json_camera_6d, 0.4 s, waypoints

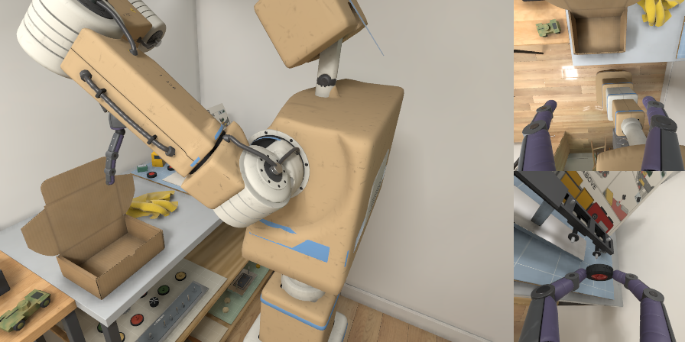R 41 -64 1453, -45 -2 89, 33 -93 15, 37, tips 0 -27 145, 0 27 145. L -267 -14 688, -3 89 46, 48 -39 78, 126, tips 0 75 146, 0 -74 147. Base. Camera 690, 3 -89 -46
{"right": {"position": [0.041, -0.064, 1.453], "rotation": [-0.830, -0.364, -0.423, 0.332, -0.931, 0.150], "gripper": 0.037, "thumb": [0.000, -0.027, 0.145], "index": [0.000, 0.027, 0.145]}, "left": {"position": [-0.267, -0.014, 0.688], "rotation": [-0.875, -0.246, 0.417, 0.484, -0.389, 0.784], "gripper": 0.126, "thumb": [0.000, 0.075, 0.146], "index": [0.000, -0.074, 0.147]}, "base": [0.000, 0.000, 0.000]}

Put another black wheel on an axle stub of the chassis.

{"right": {"position": [0.027, -0.062, 1.465], "rotation": [-0.830, -0.364, -0.423, 0.332, -0.931, 0.151], "gripper": 0.022, "thumb": [0.000, -0.012, 0.141], "index": [0.000, 0.005, 0.138]}, "left": {"position": [-0.267, -0.014, 0.688], "rotation": [-0.875, -0.247, 0.417, 0.483, -0.390, 0.784], "gripper": 0.126, "thumb": [0.000, 0.075, 0.146], "index": [0.000, -0.074, 0.147]}, "base": [0.000, 0.000, 0.000]}
